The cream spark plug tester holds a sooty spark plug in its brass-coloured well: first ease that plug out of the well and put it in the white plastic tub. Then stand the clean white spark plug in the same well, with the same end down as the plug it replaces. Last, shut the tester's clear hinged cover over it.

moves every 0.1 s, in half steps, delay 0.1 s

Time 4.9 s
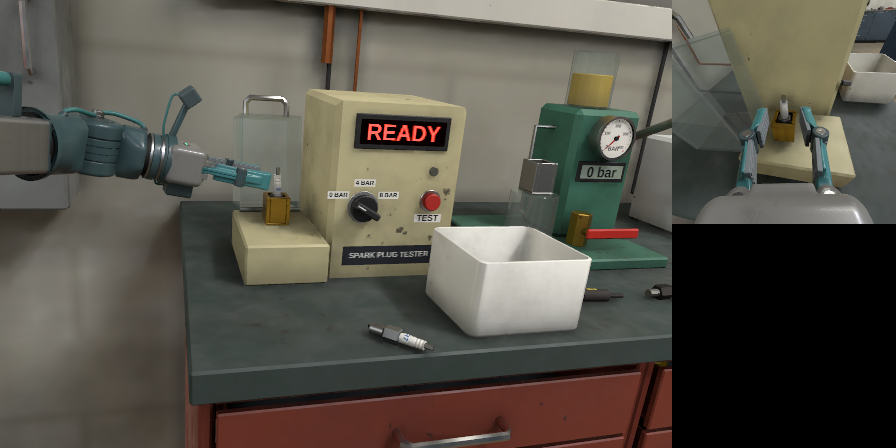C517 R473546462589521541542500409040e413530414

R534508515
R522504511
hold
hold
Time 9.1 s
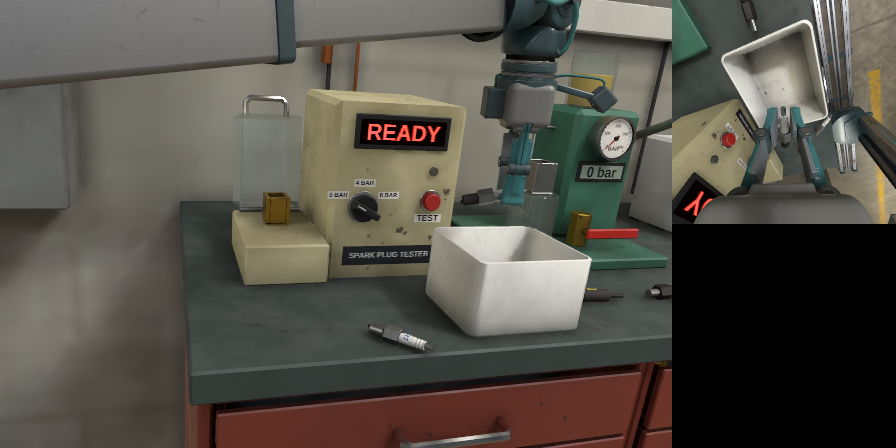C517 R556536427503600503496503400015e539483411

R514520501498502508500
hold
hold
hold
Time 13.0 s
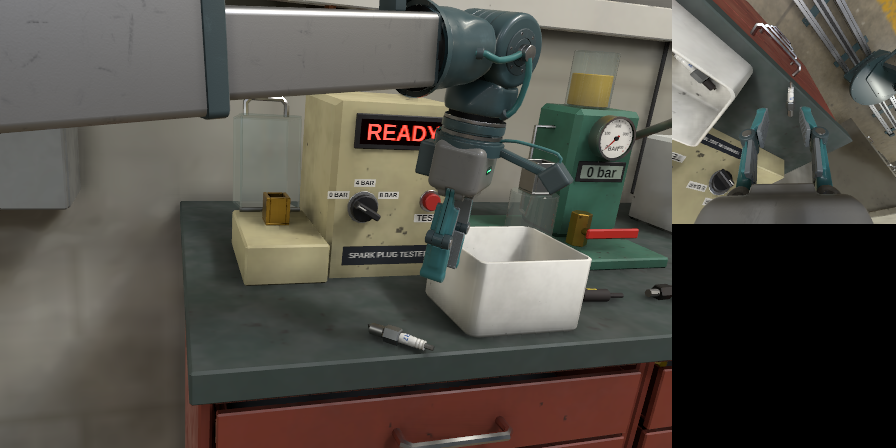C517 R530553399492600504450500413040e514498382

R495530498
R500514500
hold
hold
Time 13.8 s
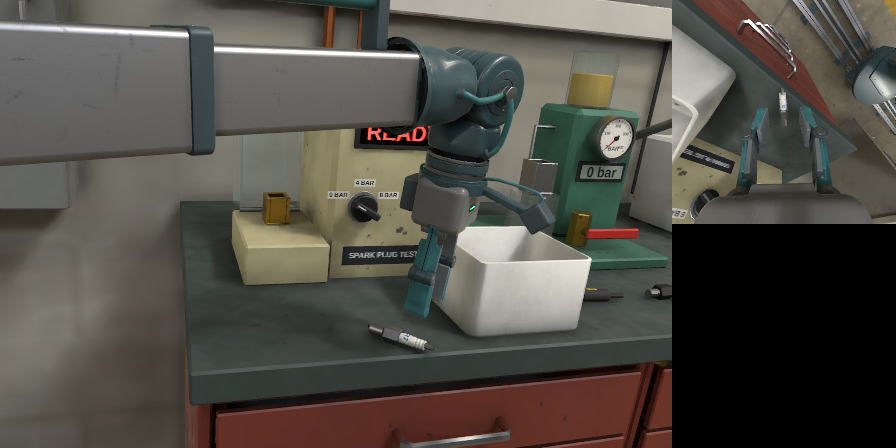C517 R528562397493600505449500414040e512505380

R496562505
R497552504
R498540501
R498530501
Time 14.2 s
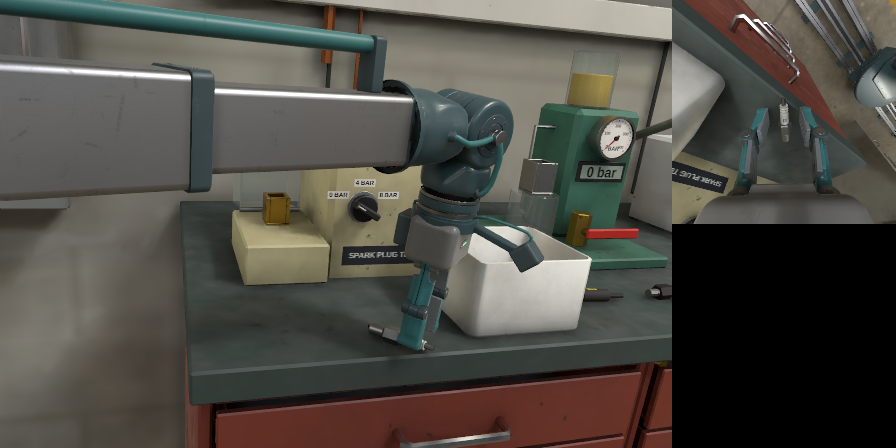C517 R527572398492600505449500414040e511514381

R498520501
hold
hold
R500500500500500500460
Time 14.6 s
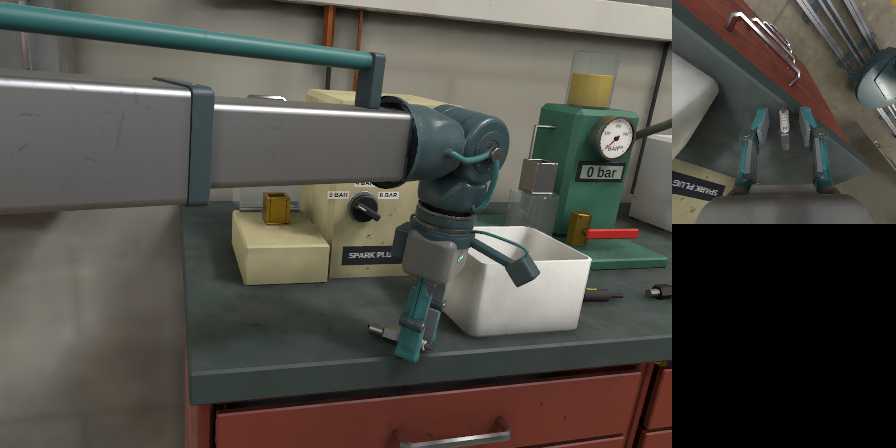C517 R527575398493600505449500414040e511517381

hold
hold
hold
R499502498
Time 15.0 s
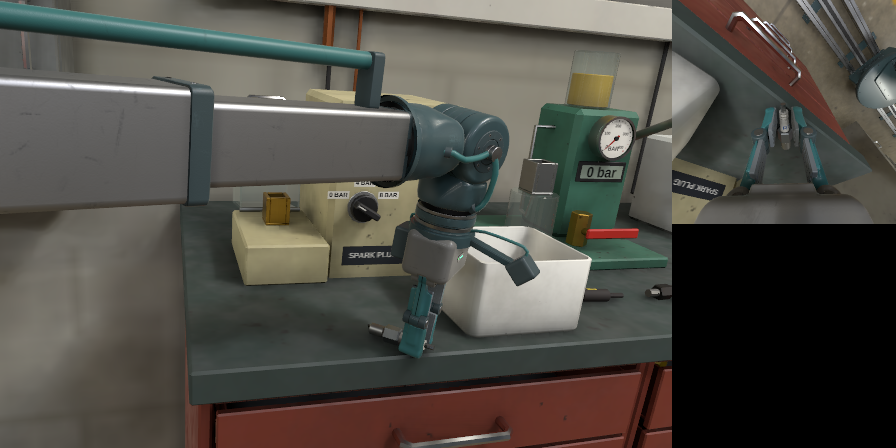C517 R527575398493600505449500414017e511517381

hold
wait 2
R500486500
R498468501
R492450509499496494500
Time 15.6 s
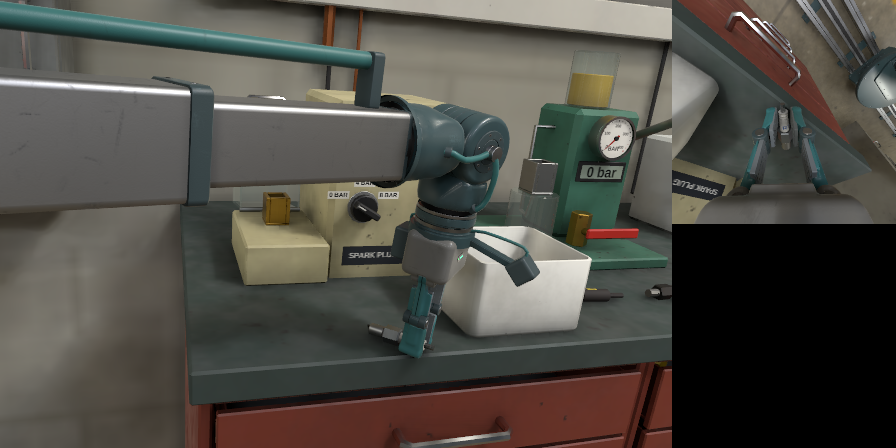C517 R527575398493600505449500414017e511517381

R483444519501492486500
R470454533501488474500
R458466544501484465500
R451476551501482461500
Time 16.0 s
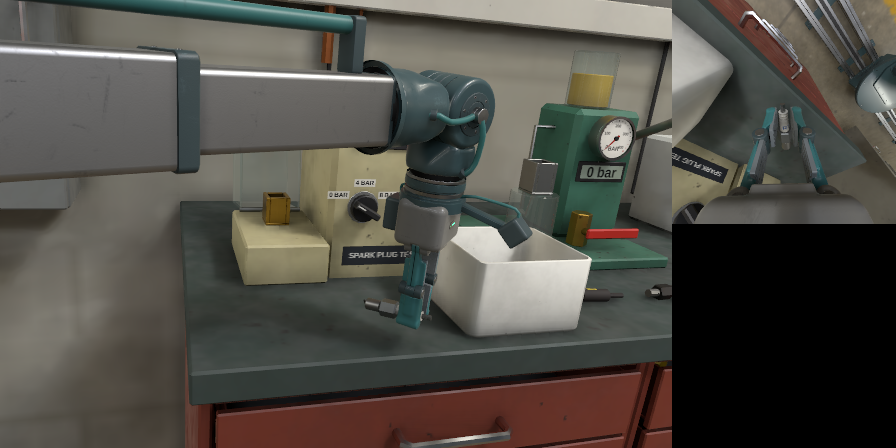C517 R525566401500600505453504412017e505509383

R450476554500480459500
R450474554502480458500
R450472554502478458500
R450470554502478458500
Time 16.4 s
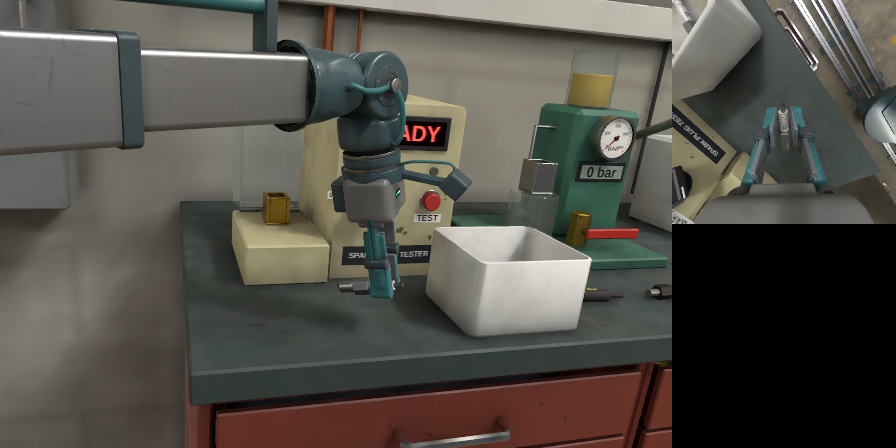C517 R516562410523597506465514407017e485507390

R453466554502478458500
R455462555502480458500
R453460556502480460500
R453458556502480460500
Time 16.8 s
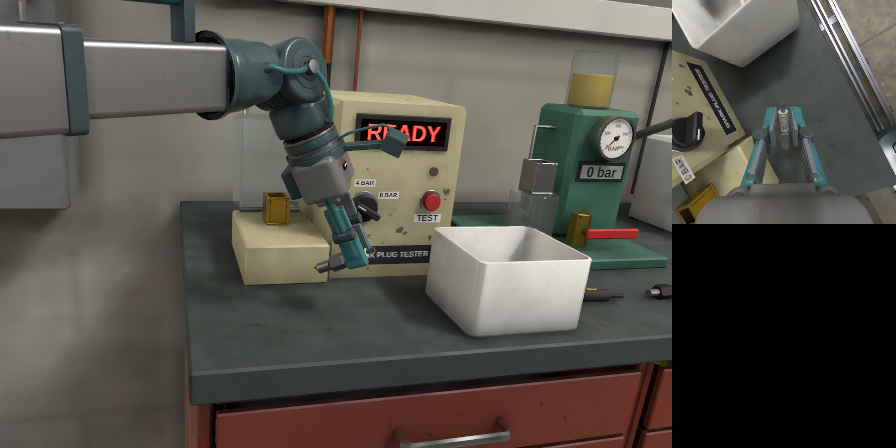C517 R508556420546588510482521404017e466506395

R453458554502480458500
R453458554502480458500
R453458554502480458500
R453458554502478458500
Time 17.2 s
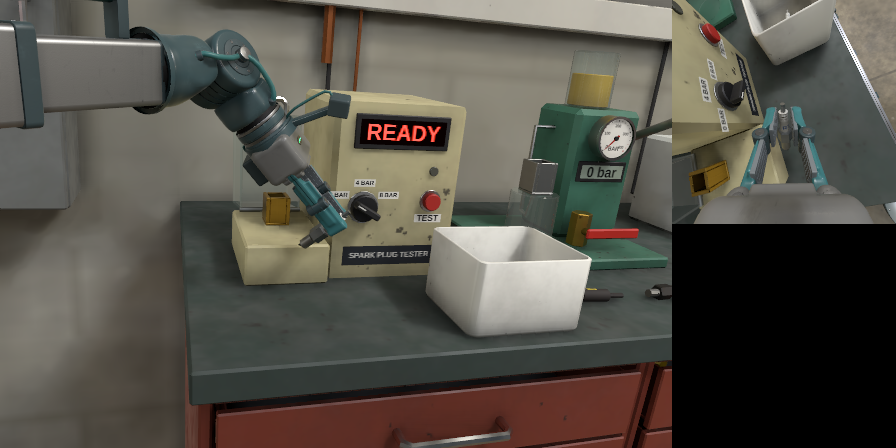C517 R500549429565574517499523403017e449507399

R453458554502478458500
R451460555502478458500
R449464556502480458500
R448468554502480458500
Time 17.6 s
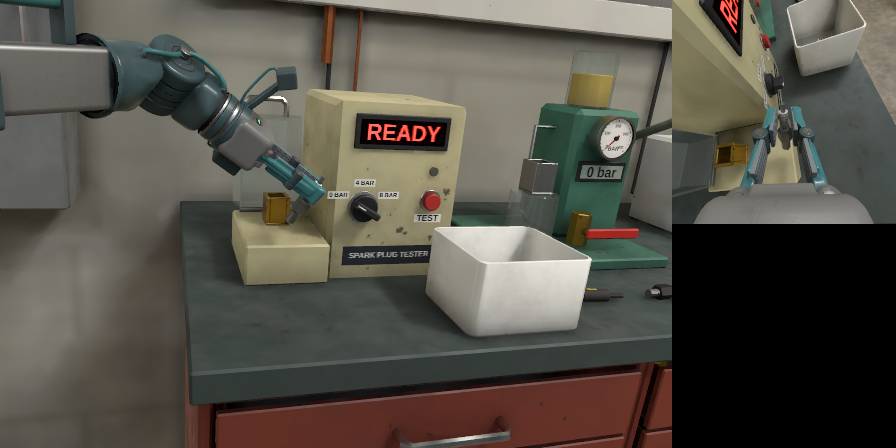C517 R493542438577558526515522404017e435510402

R447472553502480458500
R445476554502480458500
R443480553502480458500
R443484553502480458500
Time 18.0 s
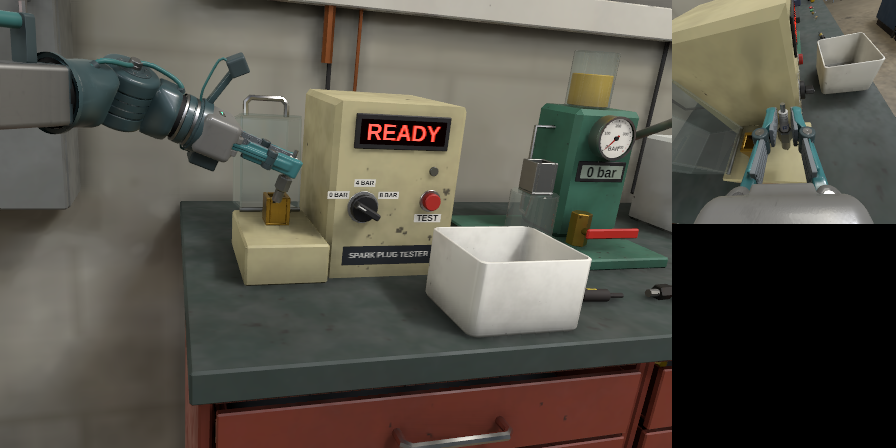C517 R483536449586535537534515407017e424515405

R445484554501478461500
R469492552500482468500
R496498550500486475500
R522506543501492486500
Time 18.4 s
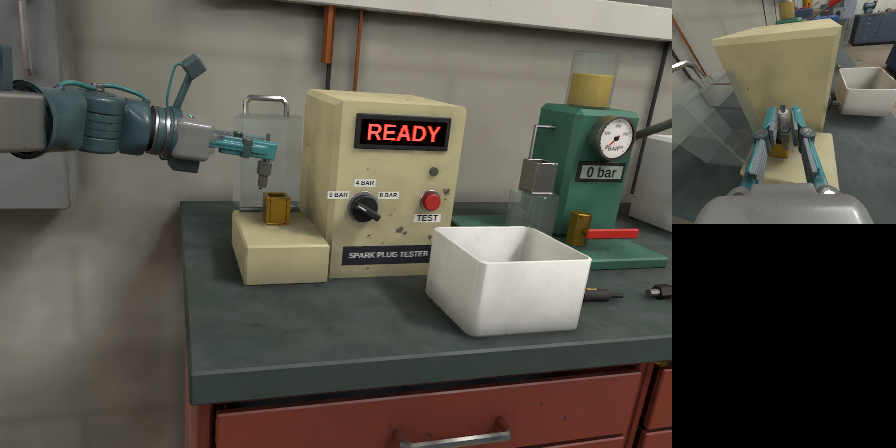C517 R474534457587516546546507411017e416523408

R531508531
R523506517
R513502507
hold
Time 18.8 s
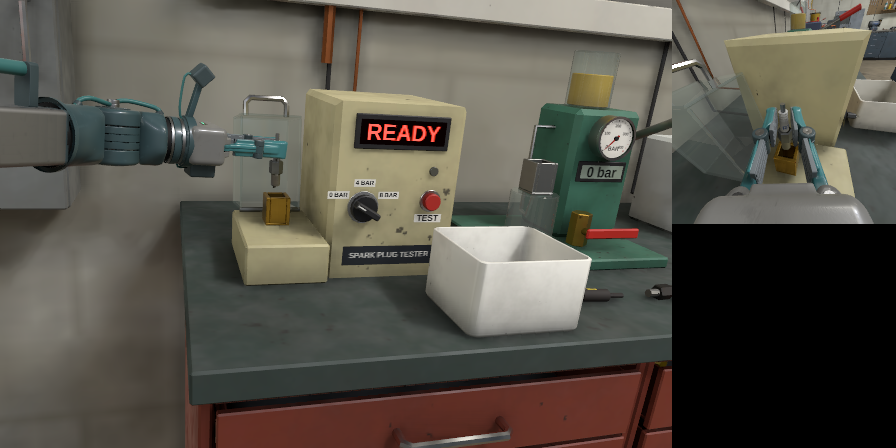C517 R478534464586508550550503414017e420527412

hold
hold
R498512501
R498526501
R498538501
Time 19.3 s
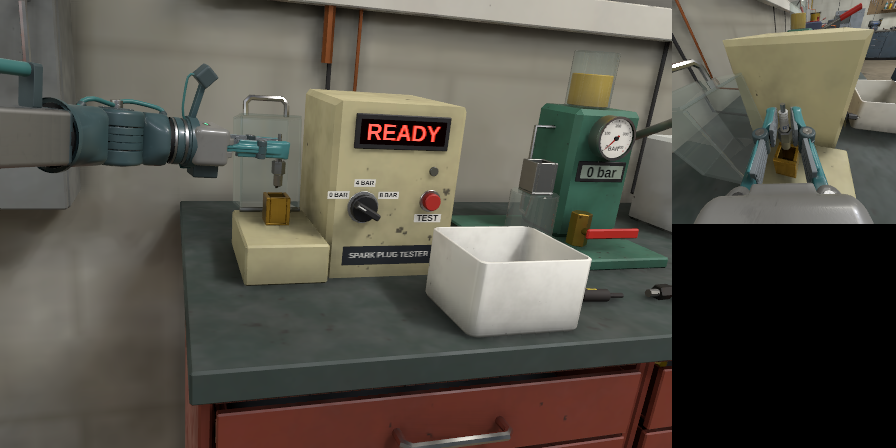C517 R478535464586508550550503414017e420527413

R498544501
R500546500
R500542500
R500538500
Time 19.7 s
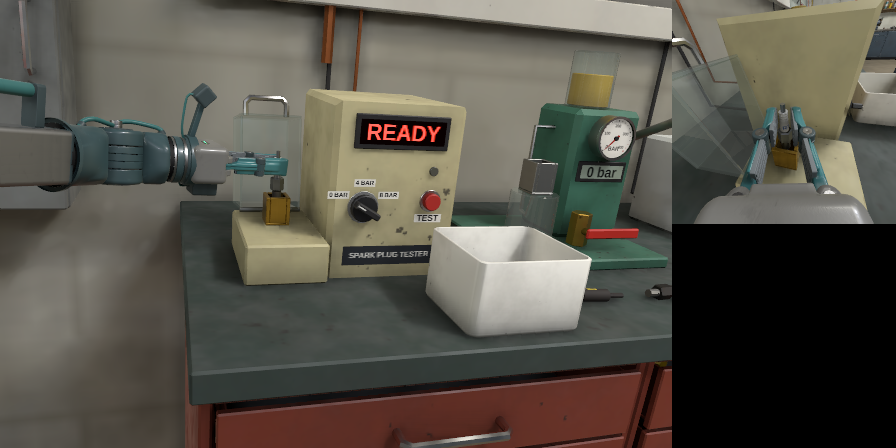C517 R478542464586508550550503414017e420533413

R500528500
R500516500
hold
hold
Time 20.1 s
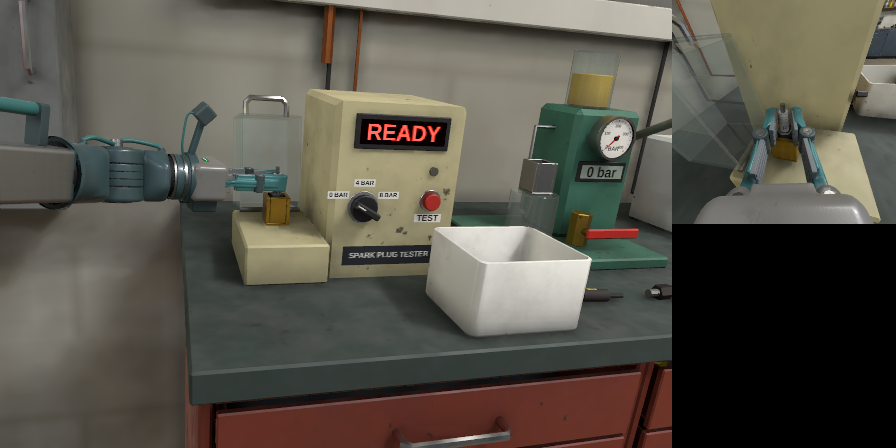C517 R478547465586508550550503414017e420538413

R499502498500500500516
hold
hold
hold
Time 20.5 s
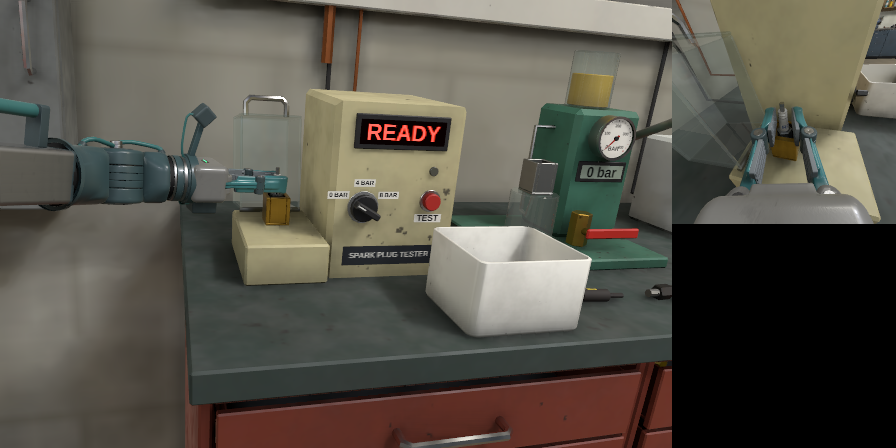C517 R478548464586508550550503414024e420538413

hold
hold
R487492493
R476482486
R469468485499500510500
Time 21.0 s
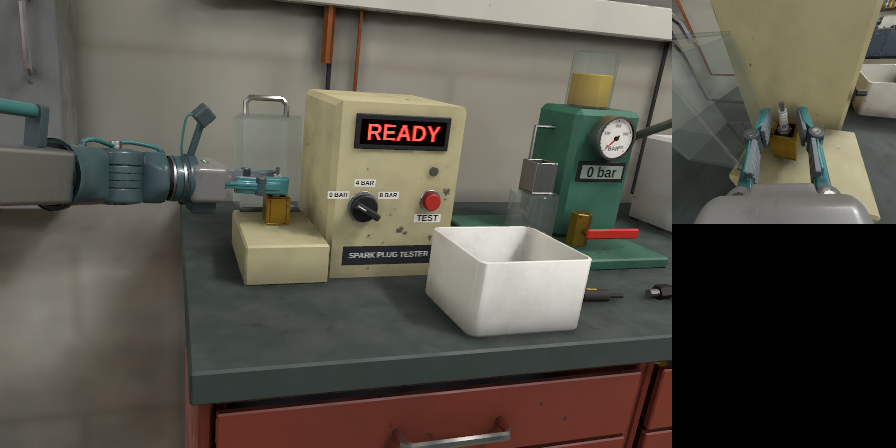C517 R478548464586508550550503414033e420538413

R473458492497498520500
R481452504495496532500
R490450515495494540500
R496450521495492544500
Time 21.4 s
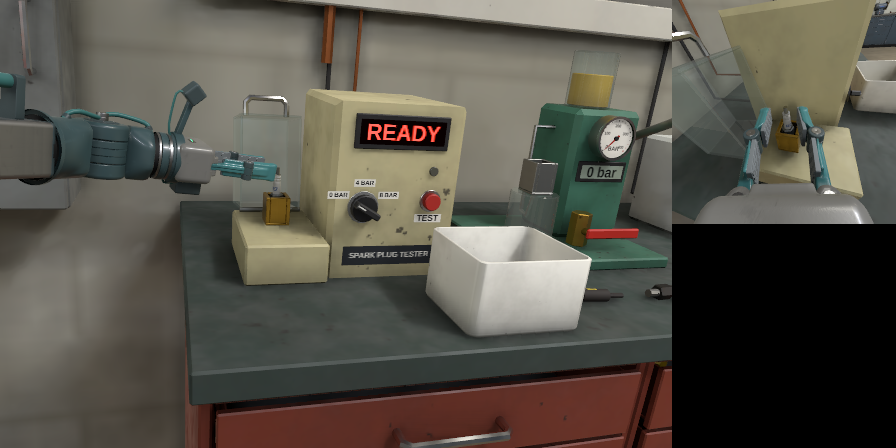C517 R473541463584517551551507414033e416528410

R498450524496492546500
R496452525496492546500
R495452528494492547500
R496454530493492545500
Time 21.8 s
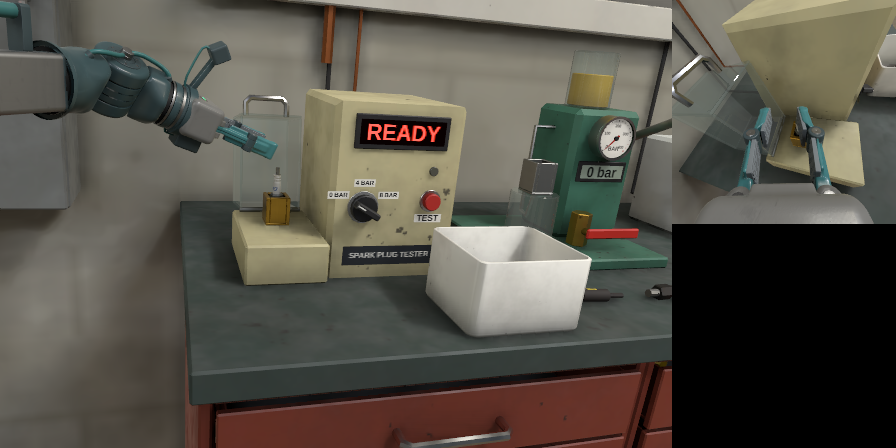C517 R472532466574540553551519416033e421510413

R497456531493492545500
R498458533496492546500
R497460536496492546500
R499462535496492546500
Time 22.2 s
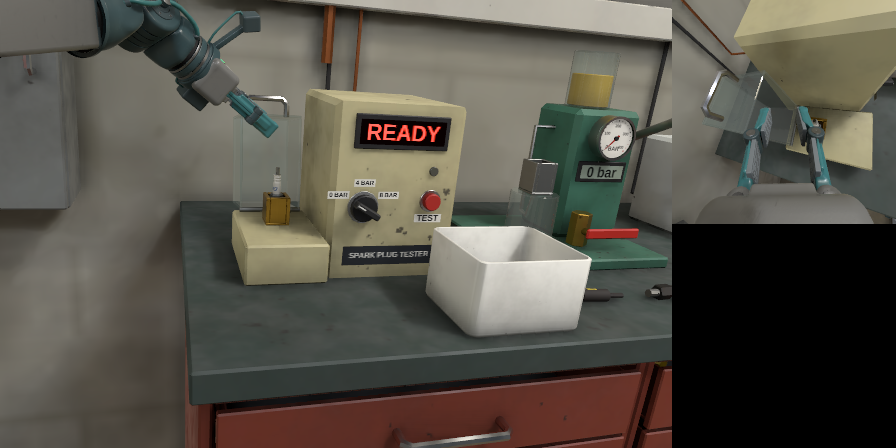C517 R472524472558560555548529417033e429493418

R500466537494494547500
R500468537494494547500
R499470539494492547500
R502472540496492546500
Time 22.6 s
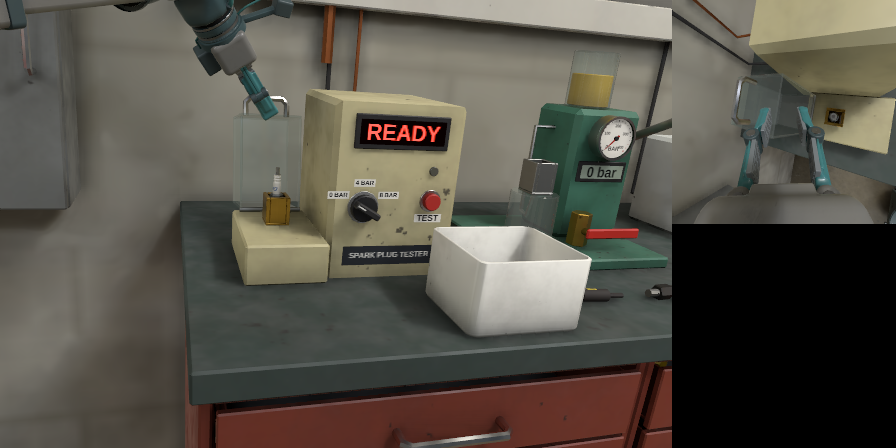C517 R472518478537575555541540418033e440480425

R500472541495492544500
R503474542493494545500
R501476543493492545500
R502480545494492547500
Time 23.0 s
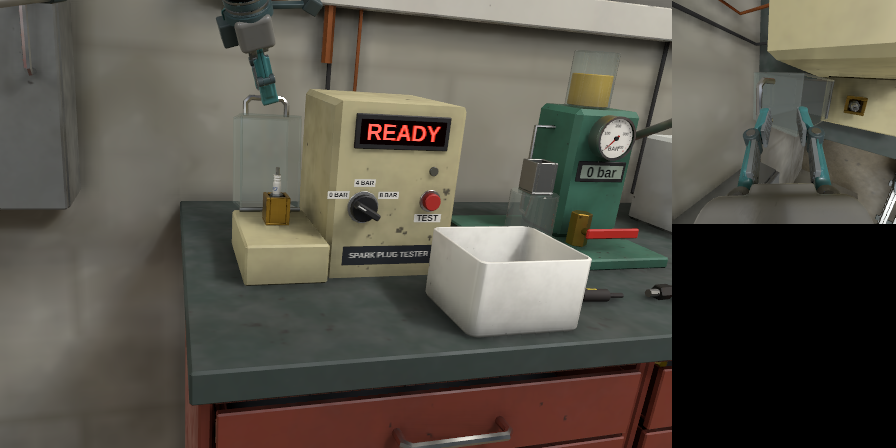C517 R472513485513583554533548418033e453471433

R501488547497494543500
R499512547497496531500
R493536545498498517500
R490548535499498507500
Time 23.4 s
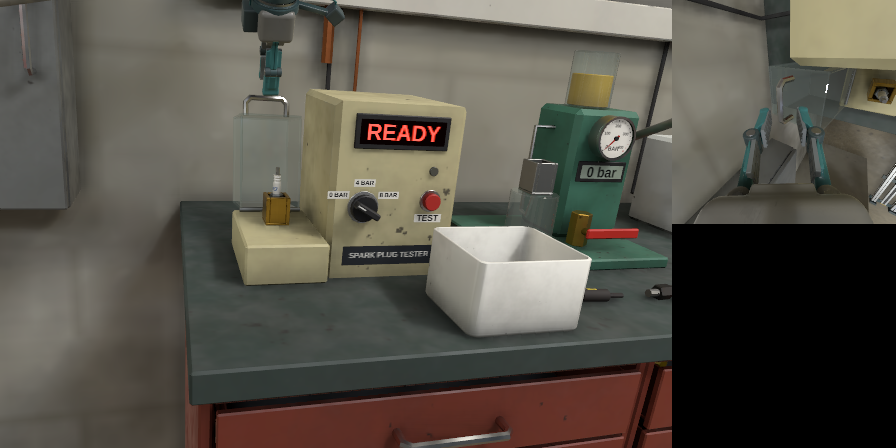C517 R472511493489585552523553418033e465468443

R492540527
R494524515
R498512508500500500500
R499504503
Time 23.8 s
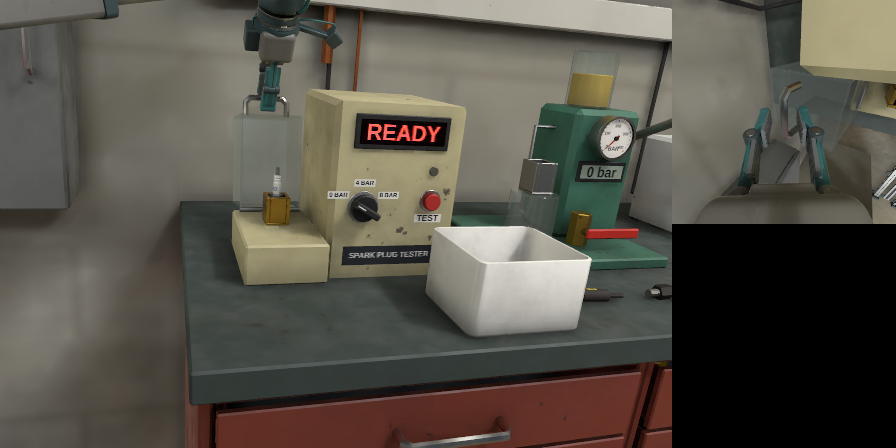C517 R471518498486585551522553418033e466475448

R500500500500500500475
hold
hold
hold
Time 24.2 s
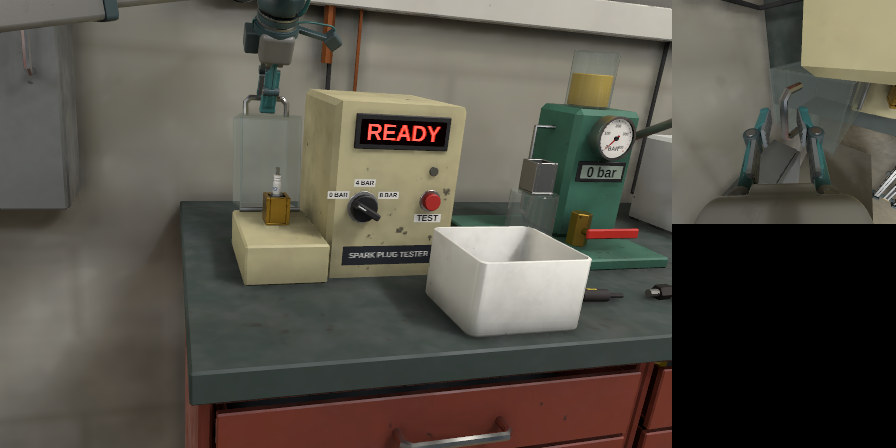C517 R471519499486585551522553418032e466475448

hold
hold
hold
hold
R506494485503500501500
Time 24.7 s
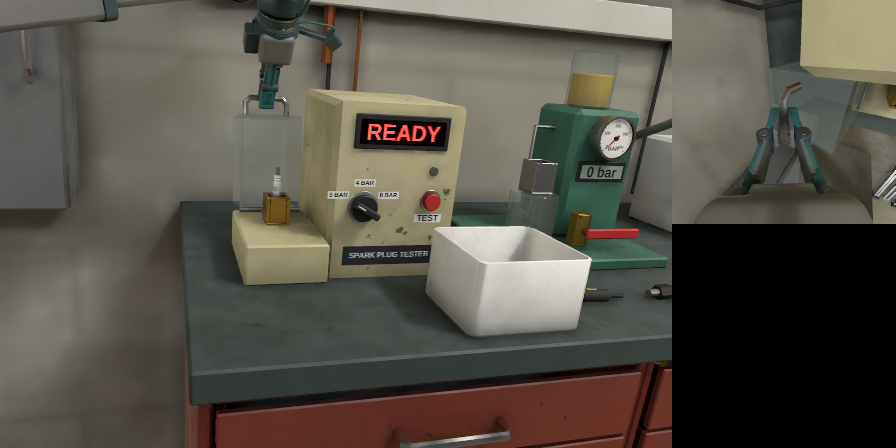C517 R471519498486585551522553418009e466475448

R509486467505500502500
R518478435508500502500
R525474410511500503500
R531480393514500504500
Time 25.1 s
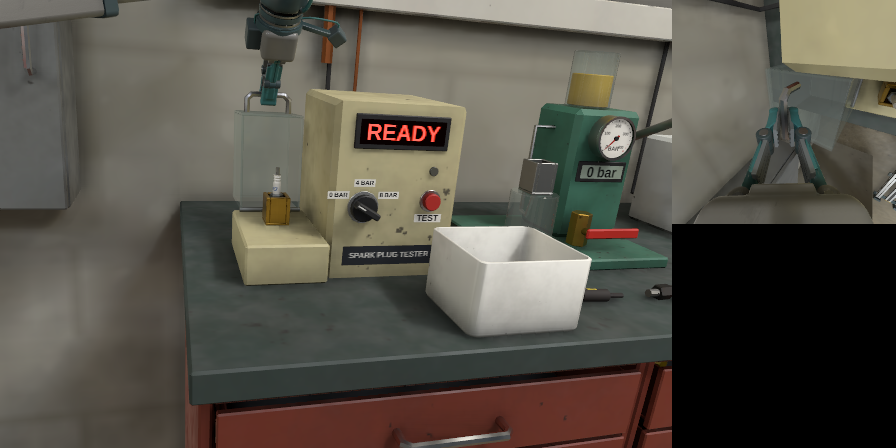C517 R472516492485583554522556420009e467474442

R534492385514500504500
R534506380514500504500
R534518380514500504500
R533534383514500504500
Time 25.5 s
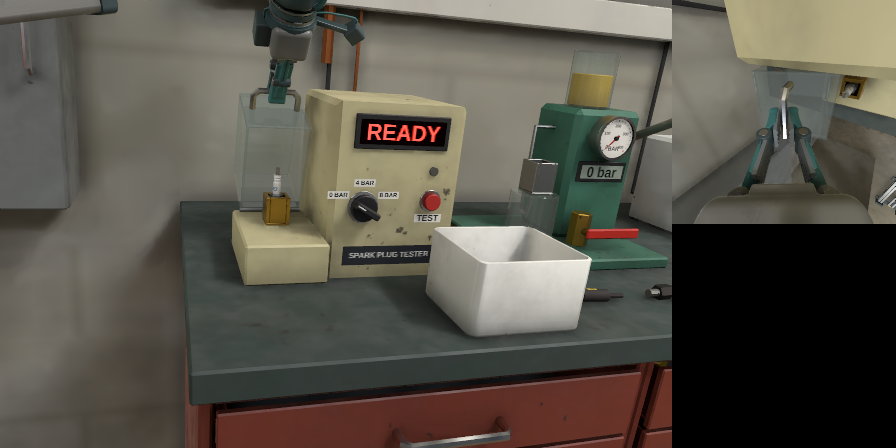C517 R478514472483577562520564426009e472475421

R533546387514500504500
R531560393514500504500
R529570401514500504500
R527582409515500503500
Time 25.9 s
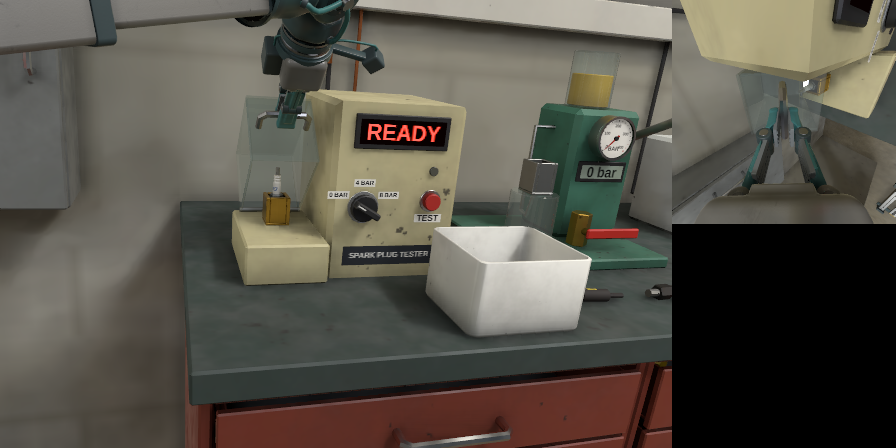C517 R483522453481571568518571432009e476484398

R525590417516500505500
R521594431514500504500
R516592443514500504500
R511578459510500501500
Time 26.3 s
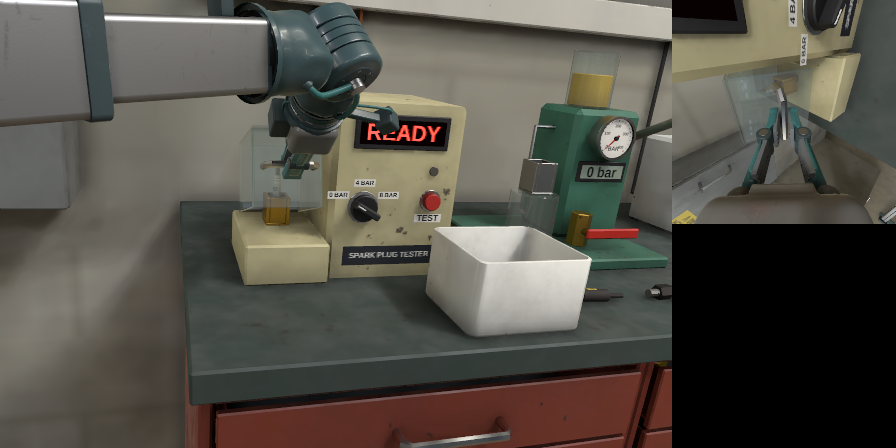C517 R487537439480563575516577439009e480501381

R508560473508500502500
R506542483
R505532488503500501500
hold
